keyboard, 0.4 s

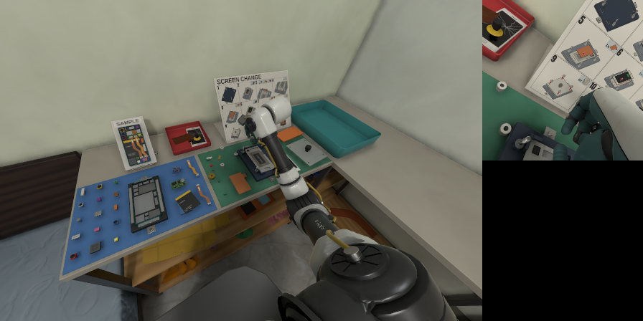R 72 442 533, 0 100 0, -37 0 93, 4, tips 18 33 107, 18 61 108, 6 43 74, -10 40 66, -22 39 59. Base. Head -32 40. Camera 522, 5 73 68, 100 -7 0

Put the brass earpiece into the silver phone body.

B -21 -24 3.3
